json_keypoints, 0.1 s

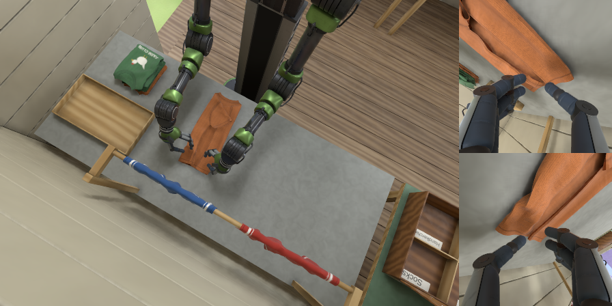R 609 -42 79, 2 60 -80, -77 51 37, 30, tips 0 -24 146, 12 23 147, -12 23 146. L 606 82 76, 2 -59 -81, 75 55 -38, 30, tips 0 24 146, 12 -23 147, -12 -23 147. Base. Camera 783 235 1157, -23 -8 -97, -50 86 5
{"right": {"points": [606.7, -114.0, 175.2, 628.3, -54.7, 70.1, 589.8, -29.1, 88.4], "thumb": [0.0, -23.9, 145.7], "index": [11.5, 23.1, 146.5], "middle": [-11.5, 22.8, 146.5]}, "left": {"points": [603.6, 151.9, 173.5, 624.4, 95.3, 66.7, 587.0, 68.1, 85.6], "thumb": [0.0, 23.8, 145.7], "index": [11.5, -23.1, 146.8], "middle": [-11.5, -23.4, 146.9]}, "base": [0.0, 0.0, 0.000]}

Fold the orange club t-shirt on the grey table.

{"right": {"points": [613.4, -98.9, 174.9, 632.8, -51.9, 63.5, 589.6, -30.9, 75.8], "thumb": [0.0, -24.0, 145.6], "index": [11.5, 23.2, 146.4], "middle": [-11.5, 22.9, 146.4]}, "left": {"points": [611.1, 138.4, 174.9, 630.0, 94.4, 62.0, 587.1, 71.2, 75.1], "thumb": [0.0, 23.9, 145.7], "index": [11.5, -22.9, 146.9], "middle": [-11.5, -23.3, 147.0]}, "base": [0.1, 0.0, 0.000]}
